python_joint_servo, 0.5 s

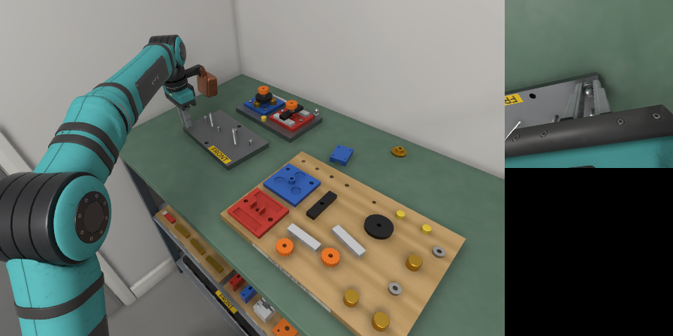R joints -50 27 67 0 85 48, 611 667 43, 0 0 -100, -5 100 0, 16. Camera 359 -127 560, 38 63 -68, 81 -58 -8
arm.servo_j([-0.881, 0.473, 1.175, 0.001, 1.490, 0.830])
arm.gripper.move(0.016)

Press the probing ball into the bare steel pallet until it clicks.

arm.servo_j([-0.881, 0.475, 1.192, 0.001, 1.473, 0.830])
arm.gripper.move(0.000)
